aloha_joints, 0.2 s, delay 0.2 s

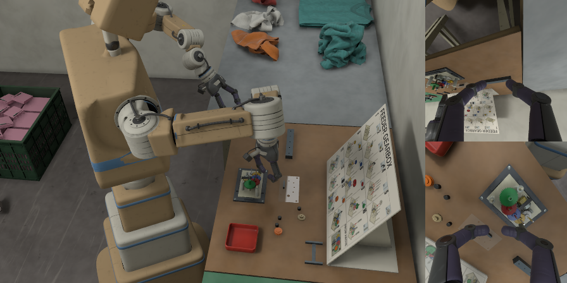R joints 99 22 -117 98 -65 4 62, 390 -201 68, 0 0 -100, -23 97 0, 19, tips 0 -19 130, 0 16 131. L joints 71 43 -87 123 -47 -36 15, 409 112 108, 46 -46 -76, 71 71 0, 35, tips 0 26 146, 0 -25 147. Torso joints 497. Base. Camera -66 -1200 1196, 21 72 -66, 94 -33 -7
[1.244, 0.750, -1.523, 2.146, -0.828, -0.630, 0.255, 0.27, 0.000, 0.026, 0.146, 0.000, -0.025, 0.147, 1.729, 0.383, -2.038, 1.712, -1.142, 0.069, 1.084, 0.15, 0.000, -0.019, 0.130, 0.000, 0.016, 0.131, 0.497, 0.000, 0.000, 0.000]

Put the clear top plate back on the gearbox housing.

[1.245, 0.751, -1.523, 2.149, -0.831, -0.630, 0.258, 0.27, 0.000, 0.026, 0.146, 0.000, -0.025, 0.147, 1.706, 0.279, -2.205, 1.409, -0.986, 0.196, 0.241, 0.09, 0.000, -0.016, 0.130, 0.000, 0.012, 0.130, 0.497, 0.000, 0.000, 0.000]
